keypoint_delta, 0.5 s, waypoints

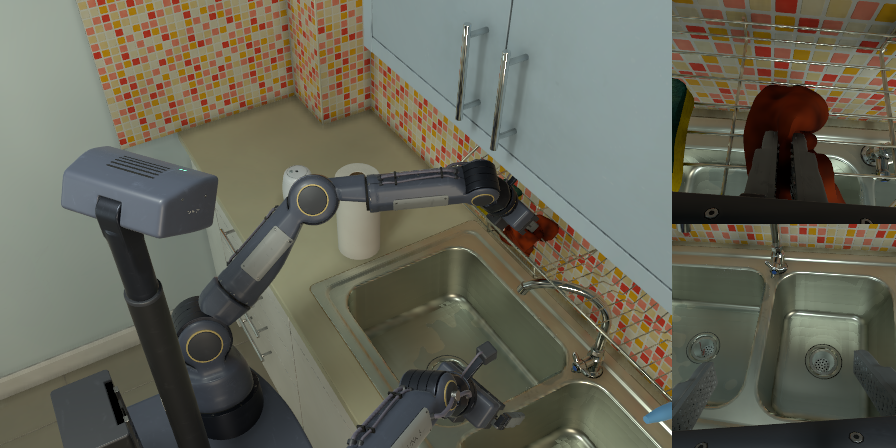R 220 1064 702, 55 71 44, 63 0 -78, 109. L 363 1046 1108, 58 76 29, 45 0 -89, 9. Base. Camera 1339, -3 68 73, 100 4 0

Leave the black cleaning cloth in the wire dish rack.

R500500500 L500501500519501460478501539 B500500500
